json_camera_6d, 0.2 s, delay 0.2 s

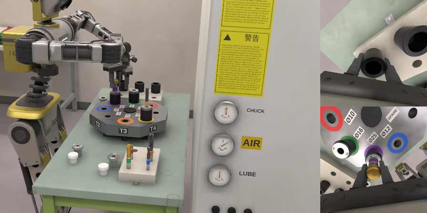R -210 -103 1890, -5 93 36, -64 24 -72, 29. L -201 -114 2217, -5 93 36, 60 31 -74, 50. Base. Camera 767, 5 -93 -36
{"right": {"position": [-0.210, -0.103, 1.890], "rotation": [0.763, 0.265, -0.589, -0.644, 0.244, -0.725], "gripper": 0.029}, "left": {"position": [-0.201, -0.114, 2.217], "rotation": [0.798, -0.182, 0.574, 0.601, 0.312, -0.736], "gripper": 0.050}, "base": [0.000, 0.000, 0.000]}

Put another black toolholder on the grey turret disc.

{"right": {"position": [-0.210, -0.099, 1.891], "rotation": [0.763, 0.265, -0.589, -0.644, 0.245, -0.724], "gripper": 0.046}, "left": {"position": [-0.200, -0.123, 2.213], "rotation": [0.798, -0.183, 0.574, 0.601, 0.311, -0.736], "gripper": 0.040}, "base": [0.000, 0.000, 0.000]}
